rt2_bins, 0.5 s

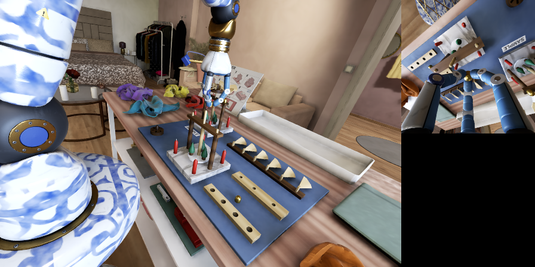R 491 112 230, 1 -2 -100, 86 51 0, 11, tips 0 -13 146, 11 7 146, -12 7 146. Base. Camera 129 -324 408, 54 70 -47, 82 -55 14

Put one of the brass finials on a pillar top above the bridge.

0 107 153 110 127 127 130 255 128 128 128 128 128 128 128 128 128 128 128 128
